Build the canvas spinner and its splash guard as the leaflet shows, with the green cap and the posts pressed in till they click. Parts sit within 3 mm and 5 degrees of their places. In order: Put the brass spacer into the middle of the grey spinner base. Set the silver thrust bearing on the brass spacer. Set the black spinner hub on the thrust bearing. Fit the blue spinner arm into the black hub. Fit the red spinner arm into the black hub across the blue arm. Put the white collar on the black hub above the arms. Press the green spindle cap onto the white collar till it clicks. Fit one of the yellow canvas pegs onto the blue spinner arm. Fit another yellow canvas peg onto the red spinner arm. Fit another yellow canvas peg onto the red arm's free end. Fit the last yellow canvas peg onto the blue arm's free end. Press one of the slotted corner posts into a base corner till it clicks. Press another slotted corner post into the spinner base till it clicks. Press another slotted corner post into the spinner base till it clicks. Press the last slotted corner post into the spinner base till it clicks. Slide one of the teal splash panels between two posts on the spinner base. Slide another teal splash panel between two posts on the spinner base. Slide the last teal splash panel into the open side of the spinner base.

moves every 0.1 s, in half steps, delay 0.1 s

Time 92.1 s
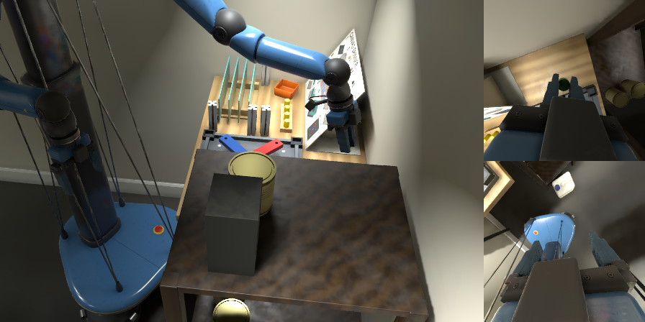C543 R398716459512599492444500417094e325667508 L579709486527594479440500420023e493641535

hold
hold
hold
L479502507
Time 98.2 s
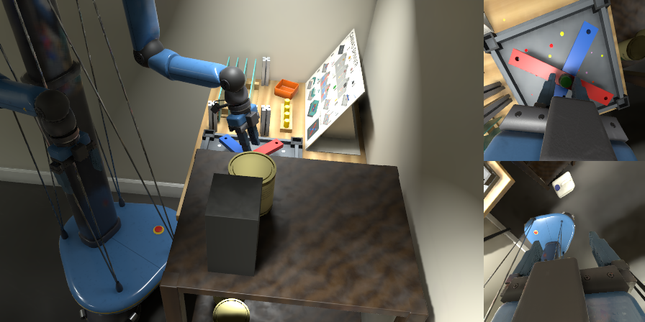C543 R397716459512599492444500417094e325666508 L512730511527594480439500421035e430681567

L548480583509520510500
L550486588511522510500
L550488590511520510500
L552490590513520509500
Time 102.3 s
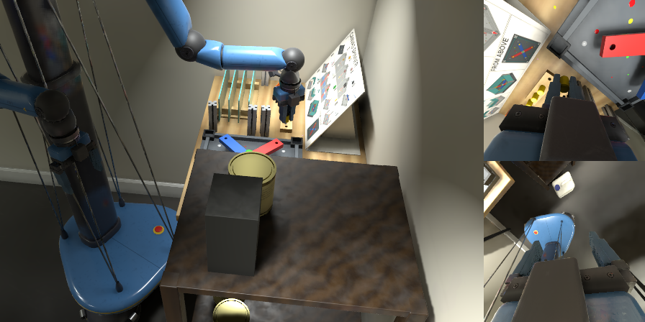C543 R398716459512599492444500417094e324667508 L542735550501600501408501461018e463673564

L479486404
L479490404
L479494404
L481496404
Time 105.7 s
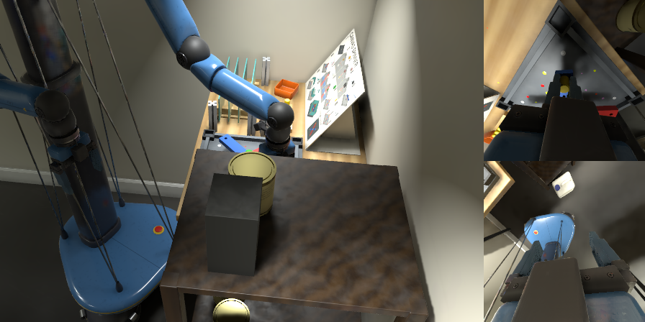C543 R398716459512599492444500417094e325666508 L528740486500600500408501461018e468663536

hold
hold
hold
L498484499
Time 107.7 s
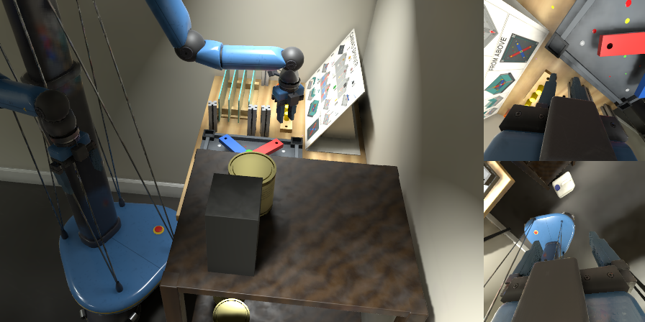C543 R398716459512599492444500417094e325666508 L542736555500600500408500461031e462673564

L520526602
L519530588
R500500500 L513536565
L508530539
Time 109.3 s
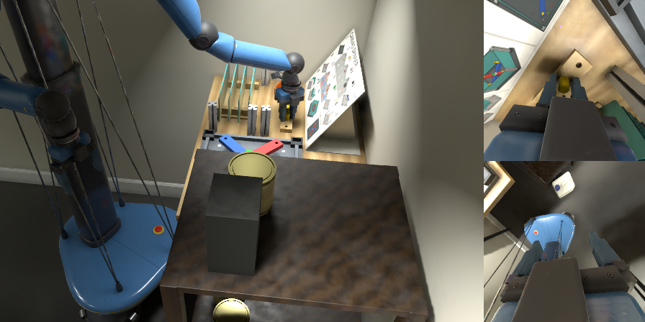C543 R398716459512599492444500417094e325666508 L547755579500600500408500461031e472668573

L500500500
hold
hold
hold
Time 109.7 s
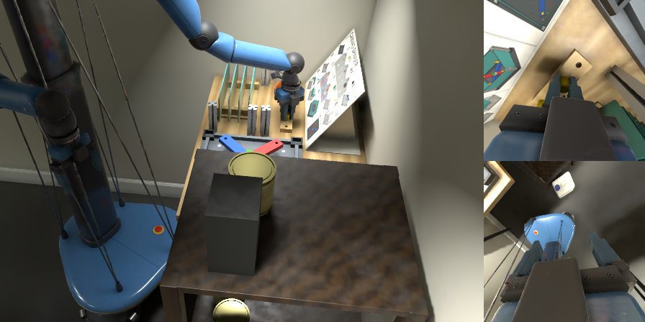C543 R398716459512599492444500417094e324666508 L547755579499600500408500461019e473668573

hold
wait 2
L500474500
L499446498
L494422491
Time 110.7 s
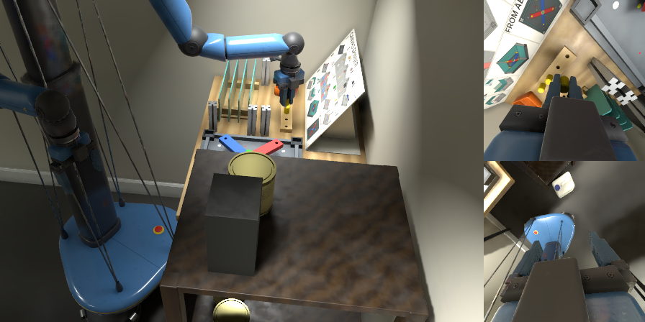C543 R397716459512599492444500417094e325666508 L543732573500600500408500461018e464672571

L447454423
L443470418
L443480416
L441490414
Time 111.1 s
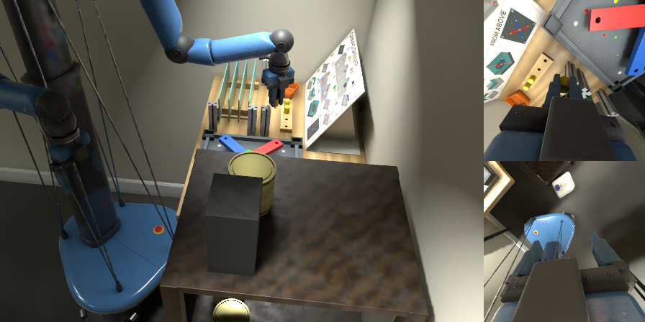C543 R398716459512599492444500417094e324667508 L531723556500600501408500461018e454676567

L440496412
L440502412
L440506412
L441508414
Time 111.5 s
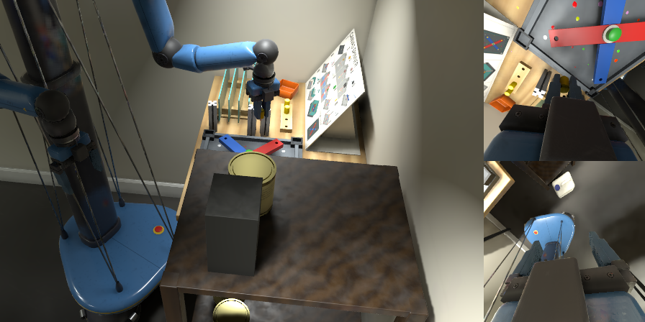C543 R398716459512599492444500417094e324666508 L518722537500600501408500461018e445679564

L442508414
L441512414
L441512414
L442514414
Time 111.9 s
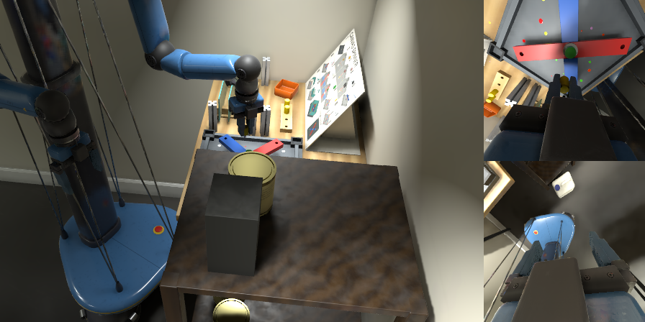C543 R398716459512599492444500417094e324666508 L505724518500600501408500461018e440680561

L442518414
L442522414
L445526417
L456532435
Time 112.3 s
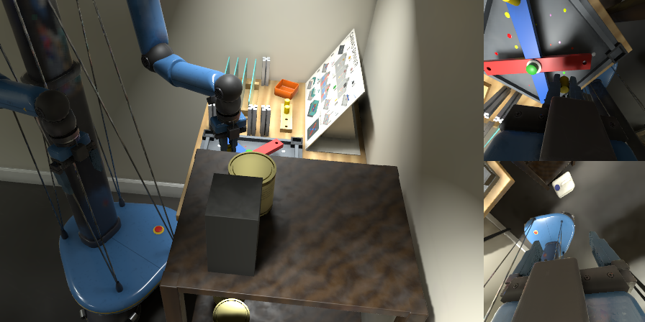C543 R398716459512599492444500417094e324666508 L492729500500600501408500461018e438679558

L470534454
L486522477
L496506493
hold
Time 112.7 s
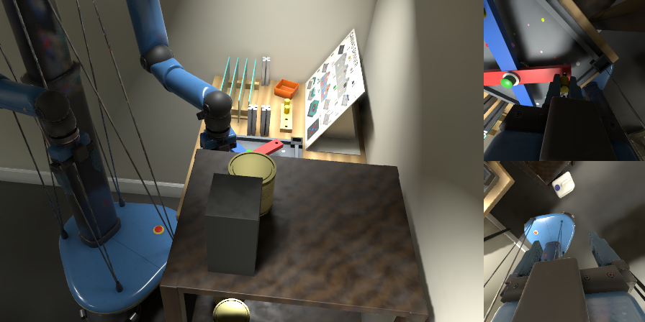C543 R397716459512599492444500417094e324666508 L486734491500600501408500461018e438679554

hold
L500500500
L499504498
L499508498
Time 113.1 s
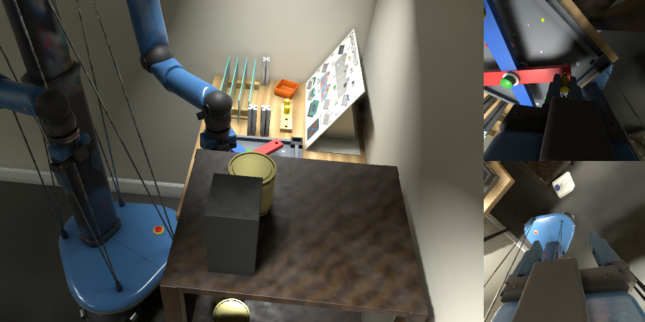C543 R398716459512599492444500417094e325666508 L486734491500600500408500461018e438679554

L500508500
L501508502
L499510502
L498510501
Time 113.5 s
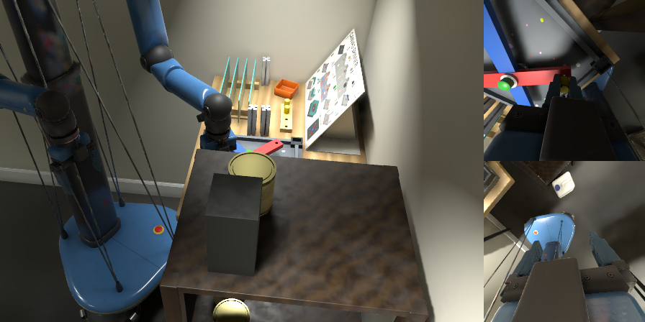C543 R398716459512599492444500417094e324666508 L486736491500600500408500461018e438679554

L499510498
L501508498
L502508499
L500508500
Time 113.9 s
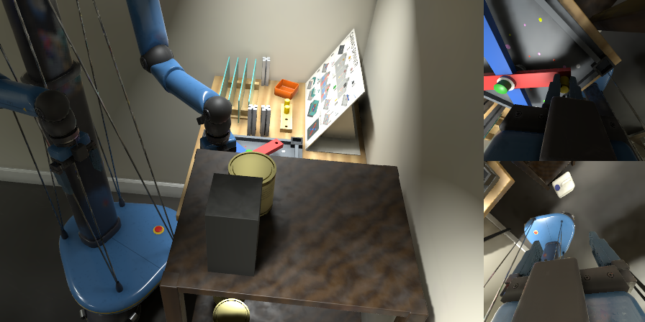C543 R397716459512599492444500417094e324666508 L486739491500600500408500461018e438679554

L500504500
hold
L500500500
hold
L500500500500500500513
hold
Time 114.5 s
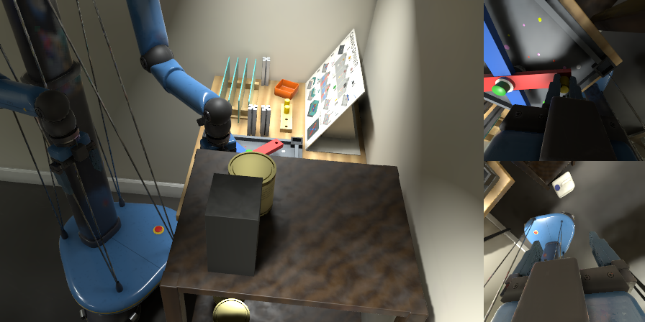C543 R398716459512599492444500417094e325666508 L486740491500600500408500461018e438679554

hold
hold
L500494500
L500474500
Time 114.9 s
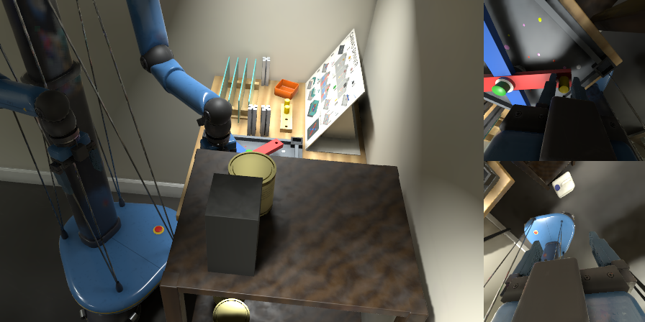C543 R398716459512599492444500417094e325666508 L486740491500600501408500461031e438679554

L503454503
L514452523
L527460547
L540472566
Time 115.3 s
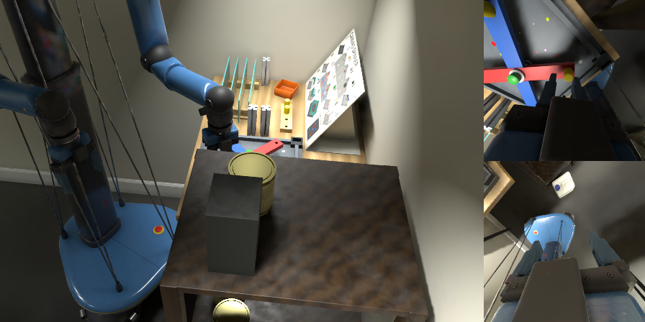C543 R397716459512599492444500417094e325666508 L488731494500600500408500461031e438679555

L549482578
L553486585
L554488587
L551492586
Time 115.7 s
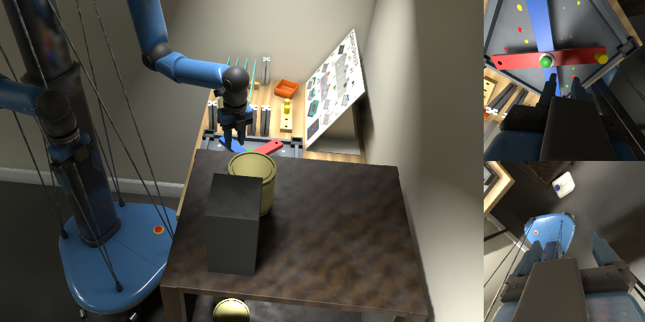C543 R398716459512599492444500417094e325666508 L499726512499600500408499461031e438680560

L553494585
L553494585
L554494587
L554494587
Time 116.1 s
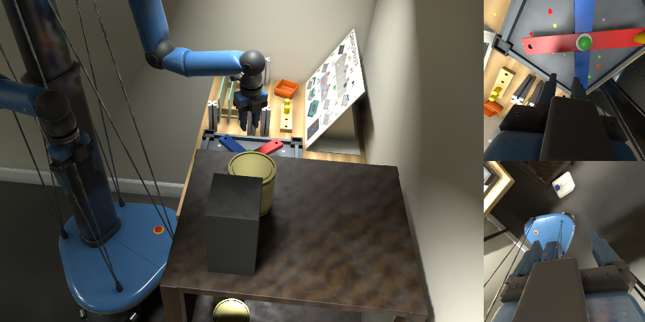C543 R397716459512599492444500417094e325666508 L511725531499600500408499461031e439680563

L556496587
L556498587
L553498585
L555502585
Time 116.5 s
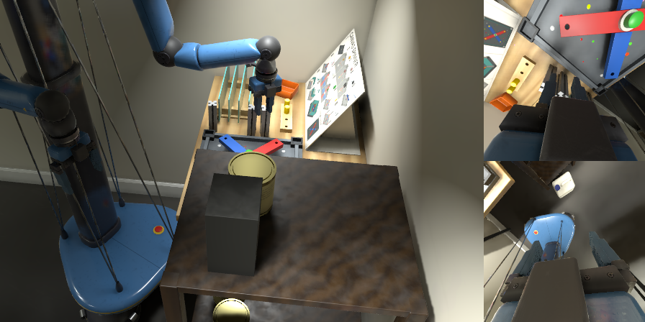C543 R398716459512599492444500417094e325666508 L523724550499600500408499461031e445679566

L555506585
L553510585
L553516585501500498500
L553526583
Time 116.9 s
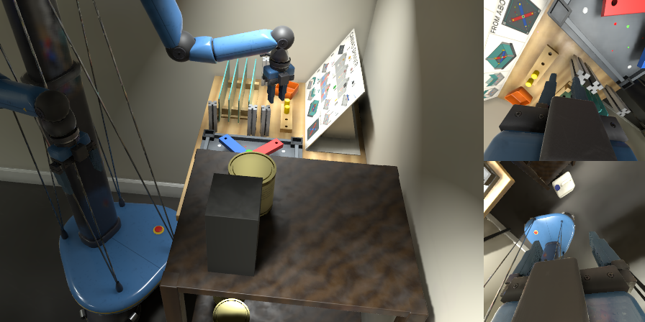C543 R398716459512599492444500417094e325666508 L535726569499600500408499461031e455676569

L549534578
L542548568
L535562555
L524564535
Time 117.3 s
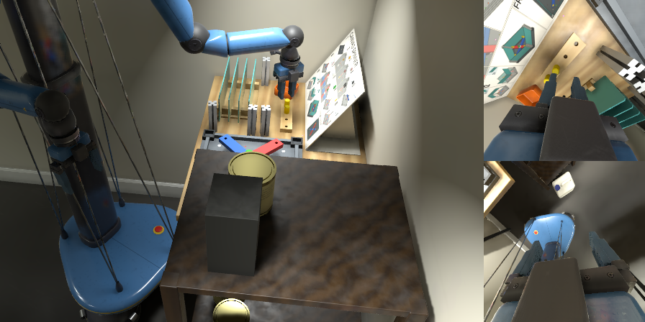C543 R398716459512599492444500417094e325666508 L546735585500600500408500461031e465672575

L513556517
L503534505
L500510500
hold
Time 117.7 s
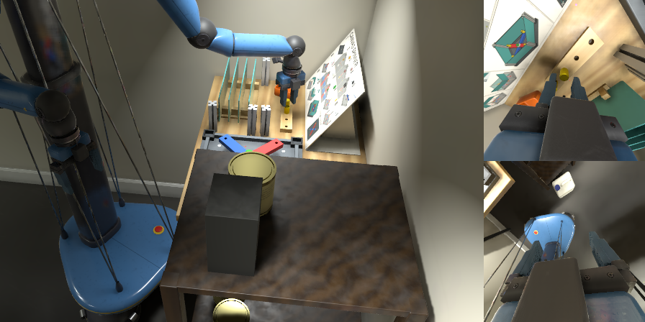C543 R398716459512599492444500417094e324666508 L548745589500600500408500461031e471669577

hold
L500520500
L500540500
L500542500
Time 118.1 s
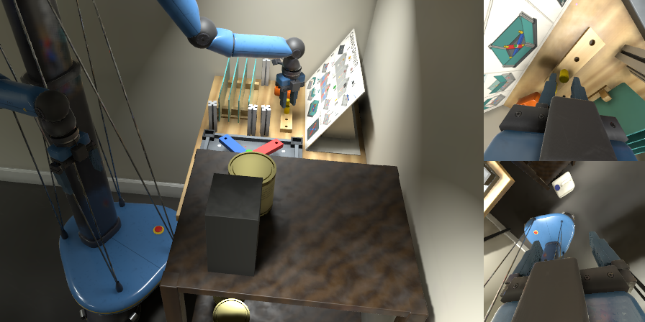C543 R397716459512599492444500417094e324666508 L548748589500600500408500461031e471668577

L500536500
L500522500
hold
hold
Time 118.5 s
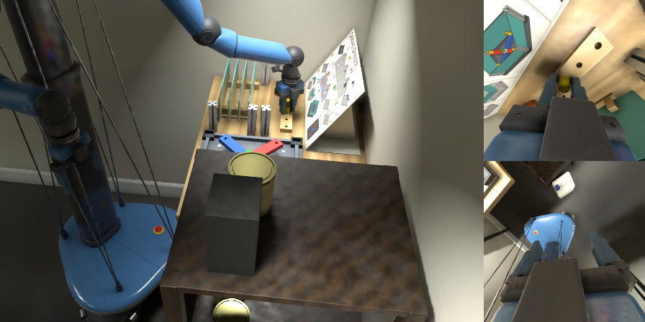C543 R398716459512599492444500417094e325666508 L548755589500600500408500461031e475666578

L498500499500498500478
hold
L500500500
hold
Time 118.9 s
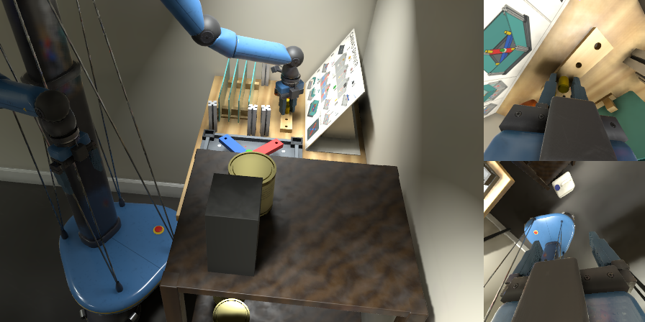C543 R397716459512599492444500417094e324666508 L548755589500600500408500460031e474667578

hold
hold
hold
hold
L500476500
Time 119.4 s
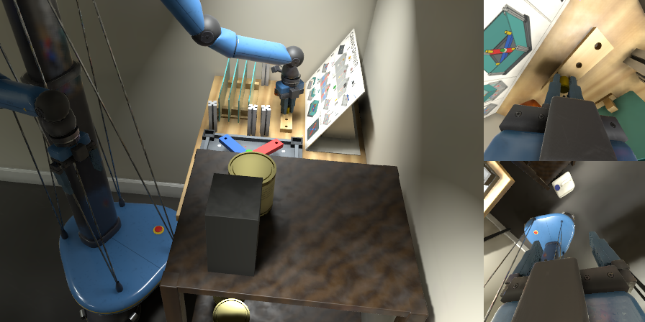C543 R398716459512599492444500417094e325666508 L548755589500600500408500460018e474667578

L498452494
L494450477500494500500
L488460455498486501500
L485466434498476501500
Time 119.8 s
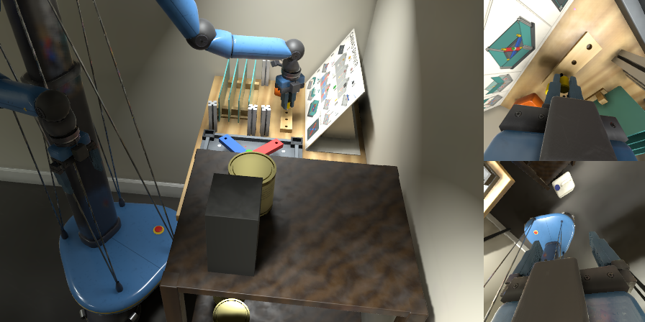C543 R398716459512599492444500417094e325666508 L547746586500600500410501457018e470669576

L481470420500468500500
L480474414500464500500
L479476412500464500500
L479478412498464501500
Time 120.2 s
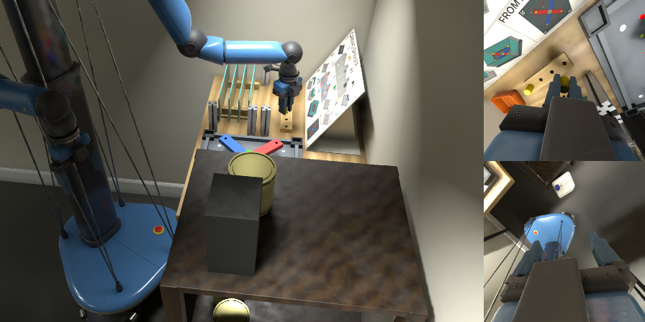C543 R398716459512599492444500417094e324666508 L543739568501600501423501436018e464673570

L477480413499464502500
L479480412499464502500
L479482412500464500500
L477486411500464500500
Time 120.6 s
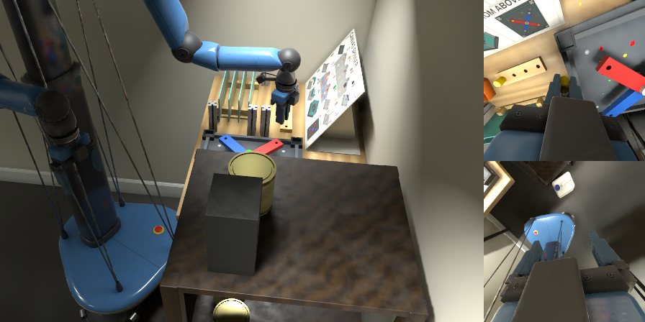C543 R398716459512599492444500417094e324666508 L538735548500600501443500418018e460674564

L477490413498466501500
L483496426498476501500
L487504443498488501500
L492506469
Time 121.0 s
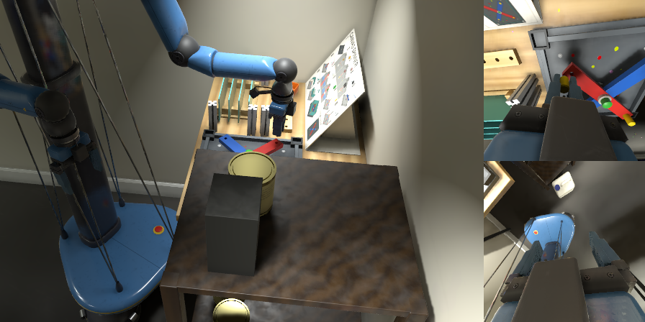C543 R397716459512599492444500417094e324666508 L534733531500600501462500407018e459674559

L497502490500498500500
L500500500
hold
hold
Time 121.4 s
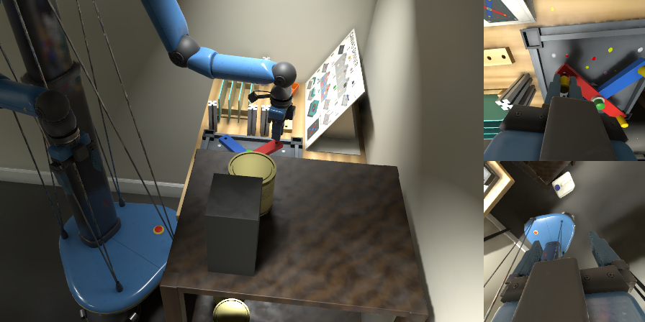C543 R398716459512599492444500417094e325666508 L533734528500600500464500407018e459674557

hold
L500502500
L502506499
L502508499
L502508499
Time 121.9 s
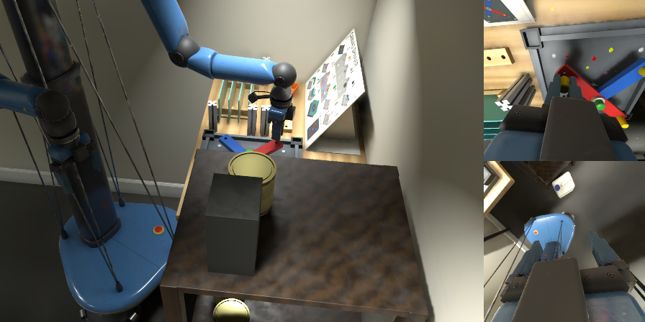C543 R397716459512599492444500417094e324666508 L533735528500600500463500407018e459674557

L500510500
L500510500
L500510500
L499508498
